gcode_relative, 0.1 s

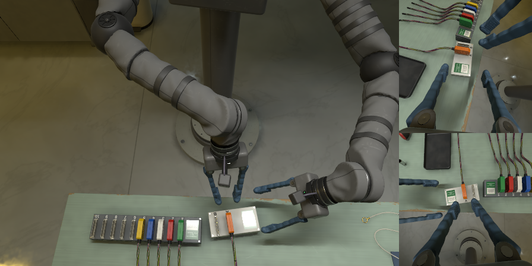R 663 144 143, 42 14 -90, 33 -94 0, 31. L 667 248 104, 21 -63 -74, -95 -32 0, 88. Camera 851 144 892, -42 -13 -90, -22 98 -4

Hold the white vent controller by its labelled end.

T1 G91 G1 X2.5 Y0.0 Z-4.2
T2 G91 G1 X1.1 Y-2.6 Z-6.0
